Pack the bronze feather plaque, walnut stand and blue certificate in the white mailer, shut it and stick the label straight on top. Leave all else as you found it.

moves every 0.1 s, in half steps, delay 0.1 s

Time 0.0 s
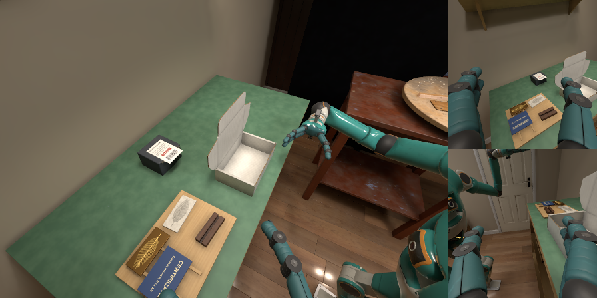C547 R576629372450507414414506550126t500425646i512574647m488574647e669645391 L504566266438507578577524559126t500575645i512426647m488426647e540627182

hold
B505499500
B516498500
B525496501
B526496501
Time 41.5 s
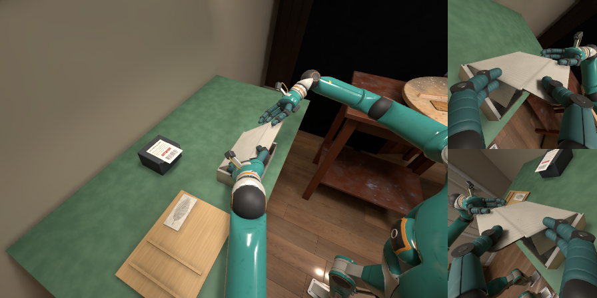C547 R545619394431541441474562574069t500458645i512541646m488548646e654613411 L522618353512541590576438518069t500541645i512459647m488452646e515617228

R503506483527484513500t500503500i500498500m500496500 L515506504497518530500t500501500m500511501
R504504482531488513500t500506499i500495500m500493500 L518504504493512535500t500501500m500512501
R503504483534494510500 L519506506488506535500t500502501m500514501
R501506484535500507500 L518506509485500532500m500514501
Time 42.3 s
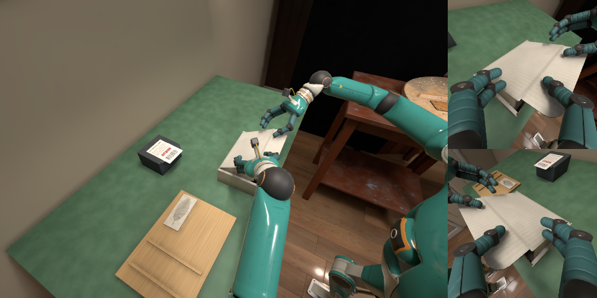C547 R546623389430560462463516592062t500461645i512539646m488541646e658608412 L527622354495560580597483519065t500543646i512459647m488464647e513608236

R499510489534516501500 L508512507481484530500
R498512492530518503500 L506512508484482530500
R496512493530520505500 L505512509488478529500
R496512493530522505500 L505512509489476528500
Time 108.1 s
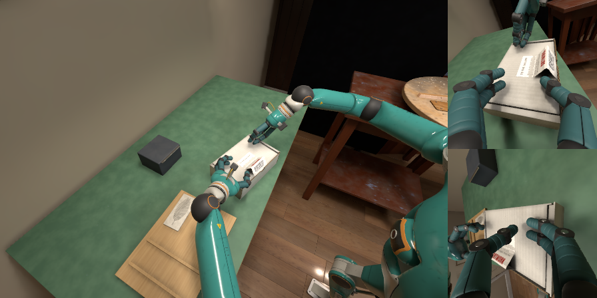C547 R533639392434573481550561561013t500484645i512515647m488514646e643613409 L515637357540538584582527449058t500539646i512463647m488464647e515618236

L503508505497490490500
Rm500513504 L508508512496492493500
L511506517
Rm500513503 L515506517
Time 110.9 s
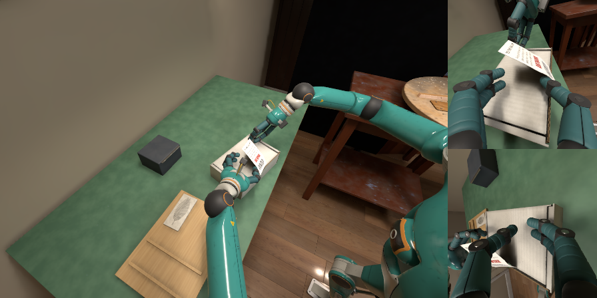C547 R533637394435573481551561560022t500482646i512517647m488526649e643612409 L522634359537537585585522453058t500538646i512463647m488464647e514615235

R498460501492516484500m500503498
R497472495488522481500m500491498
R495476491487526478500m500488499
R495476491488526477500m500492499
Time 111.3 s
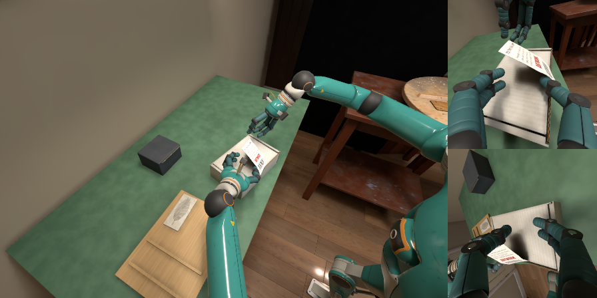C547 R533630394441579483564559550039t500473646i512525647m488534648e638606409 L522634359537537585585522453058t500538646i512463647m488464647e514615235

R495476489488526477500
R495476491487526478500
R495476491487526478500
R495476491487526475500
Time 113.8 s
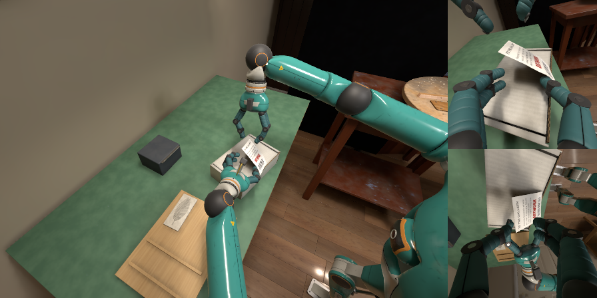C547 R525616372499595470589487457034t500474645i512525647m488526647e596581377 L522634359537537585585522453058t500538646i512463647m488464647e514615235

R498536505t500506498i500494498m500494499
R501536497t500499501i500500501m500499501
R501532493i500501501m500500501
R500526491
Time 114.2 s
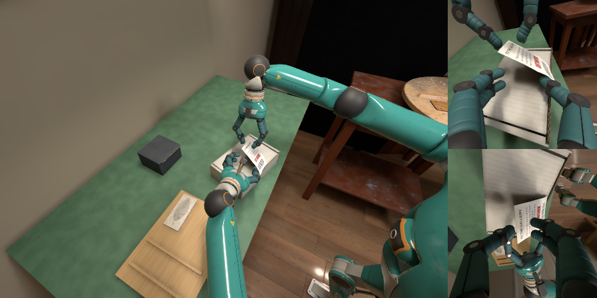C547 R525624372499595470590487457027t500478645i512521646m488522646e596586379 L522634359537538585585522453058t500538646i512463647m488464647e514615235

R501520493t500499500
R500512496 Lt500500499
hold
R500500500
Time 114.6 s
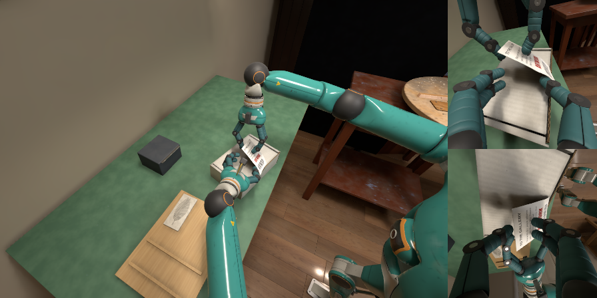C547 R525627371499595470589487457030t500476645i512523647m488523647e597589381 L522634359537537585585522453057t500538645i512463647m488464647e514615235

hold
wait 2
Lt500500501
hold
hold
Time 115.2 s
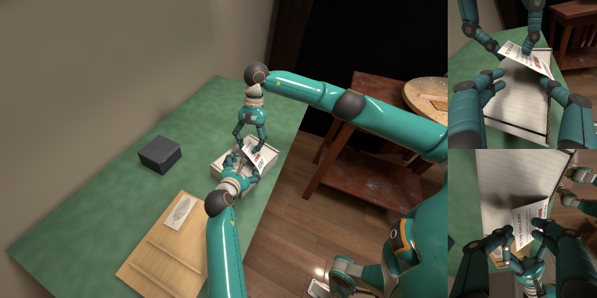C547 R525627371499595470589487457030t500476645i512523647m488523647e597589381 L522634359537537585585522453058t500538645i512463647m488464647e514615235

R501496502
R499494503t500504500i500495500m500496500
Rt500505500m500495500
Ri500494500m500495500
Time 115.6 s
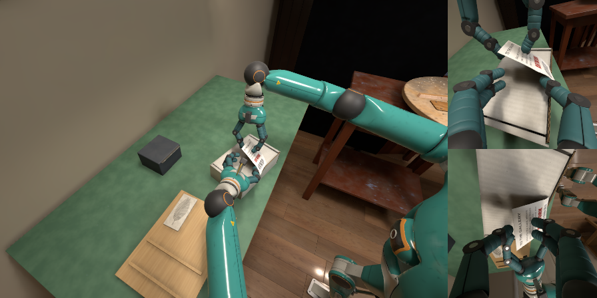C547 R525627371499595470589487457028t500477645i512522647m488522647e597589381 L522634359537537585585522453058t500538646i512463647m488464647e514615235

Rt500505500i500494500m500495500
Rt500505500i500494500m500495500
Rt500505500i500494500m500495500
Rt500505500i500494500m500495500
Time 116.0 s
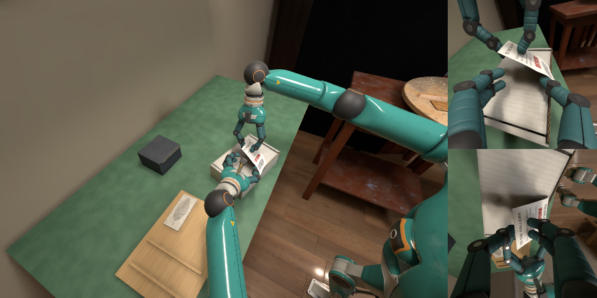C547 R525627371499595470589487457017t500482645i512515647m488517647e597589380 L522634359537537585585522453058t500538646i512463647m488464647e514615235

Rt500505500i500494500m500495500
Rt500505500i500494500m500494500
Rt500505500i500494500m500494500
Rt500505500m500494499
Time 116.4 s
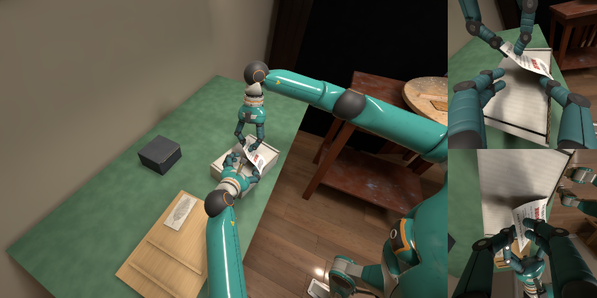C547 R525627371499595470589487457003t500489645i512508647m488510647e597589380 L522634359537537585585522453058t500538646i512463647m488464647e514615235

Rt500501500i500498499m500498499 Lt500501499
Rt500505497i500495497m500495497
Rt500509495i500491495m500492496
Rt500513494i500489495m500490496
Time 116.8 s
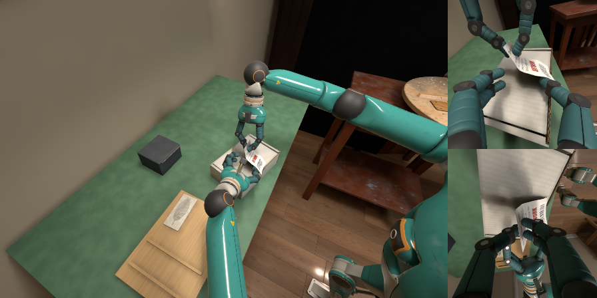C547 R525627371499595470589487457000t500491646i512506647m488508647e597589380 L522634359537537585585522453057t500537645i512463647m488464647e514615235

Rt500512494
Lt500501501
Lt500500501
Rt500510495
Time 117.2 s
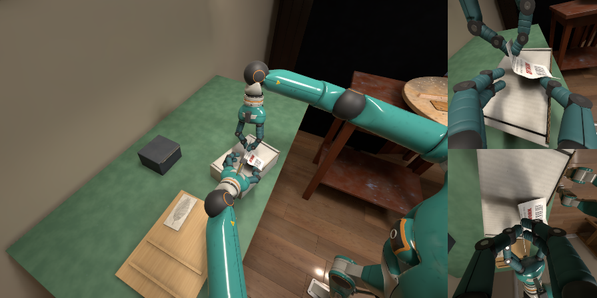C547 R525627371499595470589487457000t500493644i512505647m488506646e597589380 L522634359537538585585522453058t500539645i512463647m488464647e514615235

hold
R503492496502504499500
R507482492506508499500
R512468487512512501500
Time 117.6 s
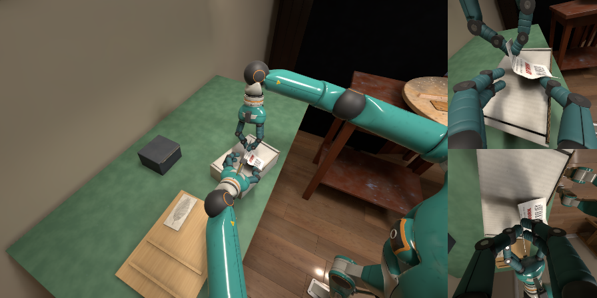C547 R525626371499595470589487457000t500493644i512505646m488506646e597588381 L522634359537537585585522453058t500538646i512463647m488464647e514615235

R514458484515514499500
R514456484518518495500e510460502
R515458486521522494500e507448496
R516460487521522492500e504448491
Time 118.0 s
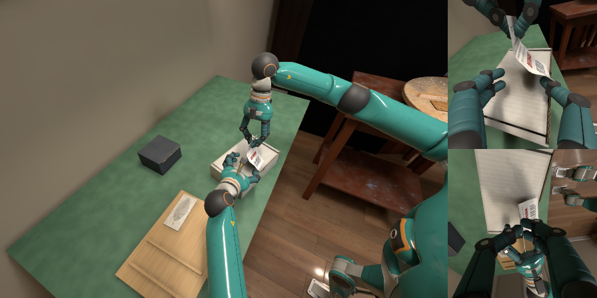C547 R528618368498598481584491446000t500493644i512505646m488506646e600583383 L522634359537537585585522453058t500538646i512463647m488464647e514615235

R514468488520520490500e501452484
R510476493514516493500e498464483
R505480493510510497500e501470488 L498496501
R504496498
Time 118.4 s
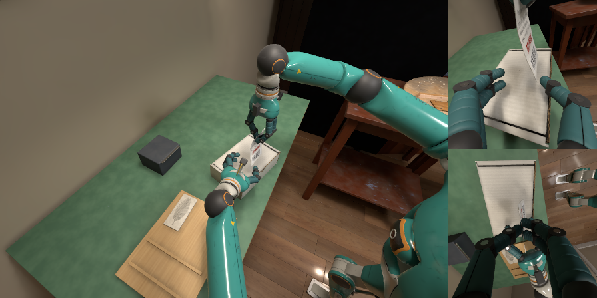C547 R531610366501600496574496433000t500493644i512505646m488506646e600573380 L522634359537537585585522453058t500538646i512463647m488464647e514615235

hold
hold
hold
L496500496t500496500i500504500m500504500
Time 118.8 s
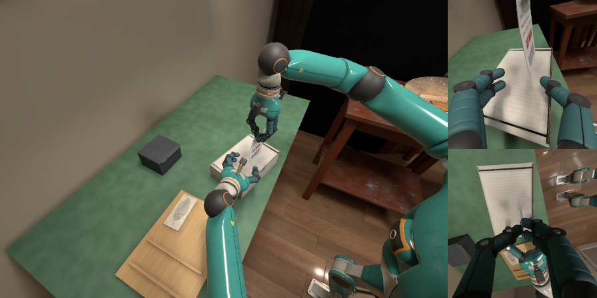C547 R531610366502600498573497432000t500493644i512505646m488506646e600571380 L522634359537538585585522453058t500538646i512463647m488464647e514615235

L490500489t500488500i500512500m500512500
R500502500499500498500 L482498482t500488500i500512500m500512500
R500504500498502496500 L476498474t500488500i500512500m500513500
R500508500496502496500e497494495 L479496472494498496500t500487500i500513500m500513500
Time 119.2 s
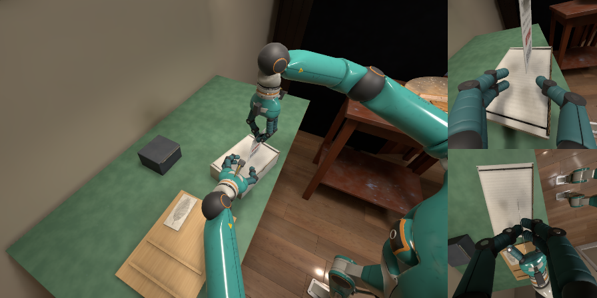C547 R531610366503600497573496432000t500493644i512505646m488506646e600571379 L520634357537538585585522453040t500529646i512472647m488472647e514615234

R501512502495502494500e496494493 L487496478487494493500t500496499i500503499m500503499
R502514504492502493500 L495494487483492493500t500492497i500506498m500506498
R500522504488504490500 L504500491479492490500t500498500i500501500m500502500
R500518504487504488500 L506490495479492490500t500494499i500505499m500505499
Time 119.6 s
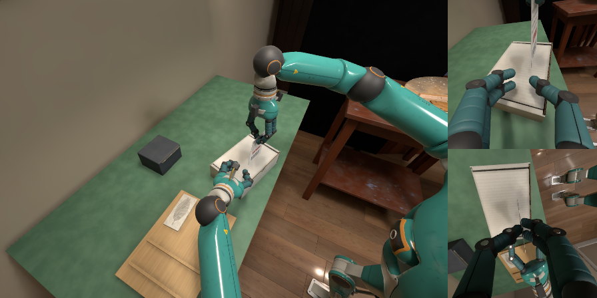C547 R531613366507599493571490431000t500493644i512505646m488506646e599572378 L517634352536543583588515455021t500519645i512481646m488482646e514612230

R500524504487504484500 L508496494478492488500t500492497i500507498m500507498
R500522504488504486500 L506496495481492489500t500501500i500499500m500499500e497464508
R501520502490504489500 L505496493481494489500t500498500i500501500m500502500
R502516504491504491500 L506496495482494491500t500504503i500499502m500498502
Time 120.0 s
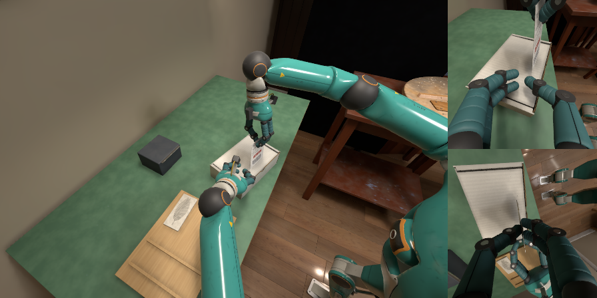C547 R532617367517597483568476430000t500493644i512505646m488506646e595575373 L518633350534552578591501459009t500512643i512486645m488487645e513604231

R502516504492504493500 L504500496486494494500t500499500i500501500m500501500
R500508500496502496500 L503498496492496497500t500502501i500500501m500499501
R500504500498500496500 L502498499495498498500
R500502500499500498500 Lt500502501
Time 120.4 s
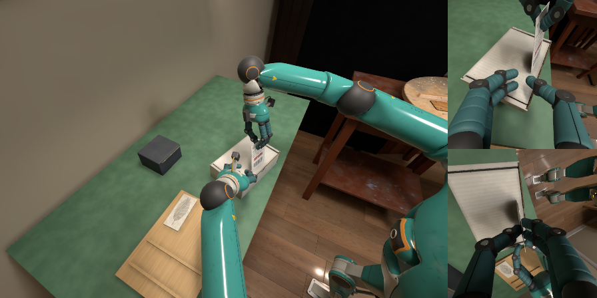C547 R532620367521595477564469430000t500493644i512505646m488506646e592577370 L519632349534558574593493463012t500514645i512485646m488486646e512599232

hold
hold
R498504501500498500500
R498510501
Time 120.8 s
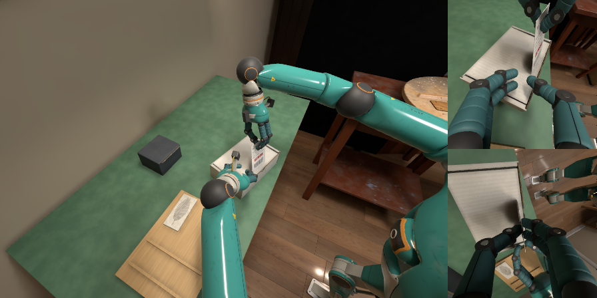C547 R532620367522595476564468430000t500493644i512505646m488506646e592578369 L519632349534559573593492463014t500516645i512485647m488485647e512599233

R498512501504498503500
R497510504505498506500
R493506508511498512500
R489506510515500517500
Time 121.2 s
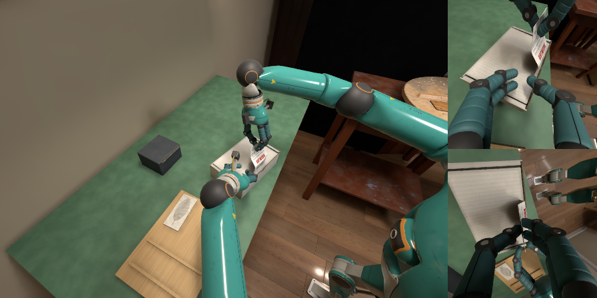C547 R532622368521595478566470431000t500493644i512505646m488506646e593578371 L519632349534559573593492463014t500516645i512485647m488485647e512599233

R488506513520500521500
R488508513522500525500
R488508511522500525500
R487510509518500522500
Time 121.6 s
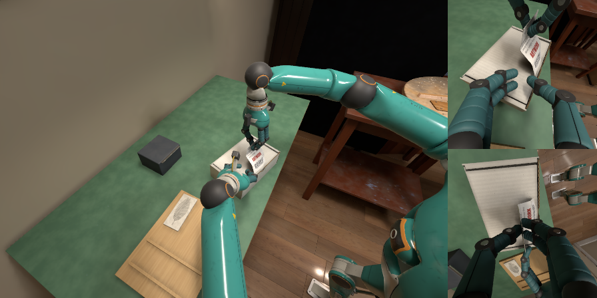C547 R529624370508599491569488428000t500493644i512505646m488506646e599577380 L519632349534559573593492463014t500516645i512485647m488485647e512599233

R488514511513500518500
R488518513511500512500
R488522513506500508500
R488522511
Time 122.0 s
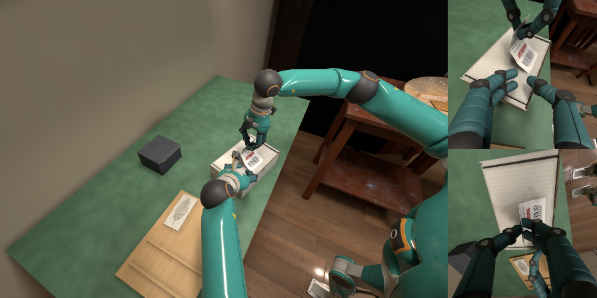C547 R526626373493600504569508428000t500493644i512505646m488506646e603577385 L519632349534559573593492463014t500516645i512485647m488485647e512599233

R488522508499500498500
R490518507498500496500
R496510504
hold
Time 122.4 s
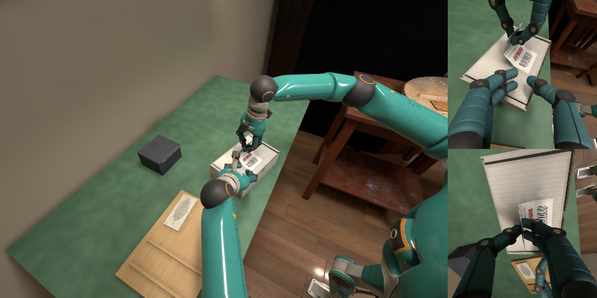C547 R523632375492600505569509428000t500493644i512505646m488506646e601580384 L519632349534559573593492463014t500516645i512485647m488485647e512599233

hold
R496508504496500497500 L507502505500496500500
R492514506496500496500 L513504513500492500500
R490520507495500494500 L524506526501484502500
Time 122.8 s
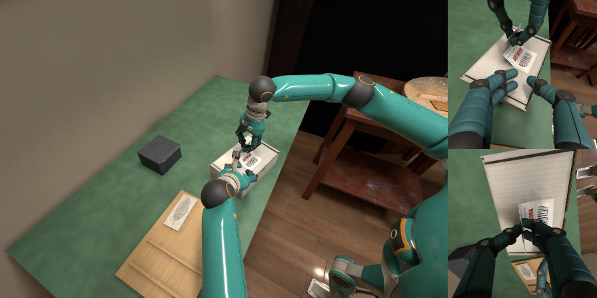C547 R523632376493600504569508428000t500493644i512505646m488506646e601580383 L519632350533559574593492464014t500516645i512485647m488485647e512599233

R491522509494500492500 L536508536503478501500
R493520508494500492500 L543506541503474501500
R494516505495500494500 L543506541504474503500
R497510504 L535508534503480501500e503464537
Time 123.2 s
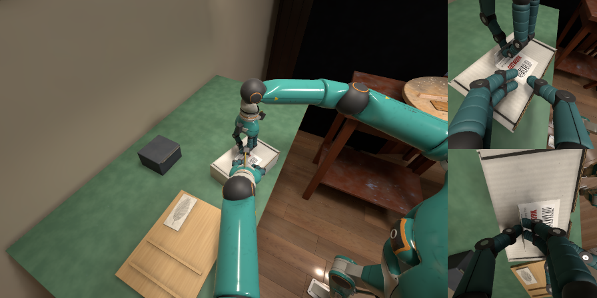C547 R521637377498600499569500428000t500493644i512505647m488506646e596583379 L526634357521558578597493479014t500516645i512485647m488485647e512594236

R498504501 L525514523500488500500
L515518517500492500500
L509518513
L507520510
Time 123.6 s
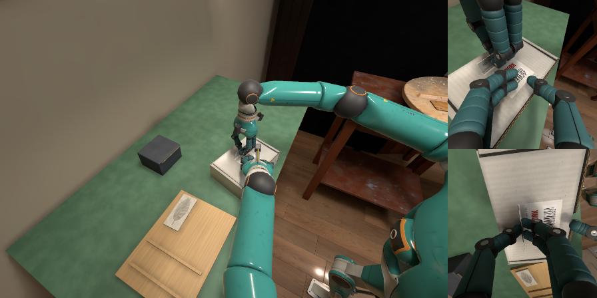C547 R521638378500600498569498428000t500493644i512505646m488506646e595585377 L532636363512557581599494489014t500516645i512485647m488485647e513590243

L505516506
L504512503
L503512501
Lm500499501
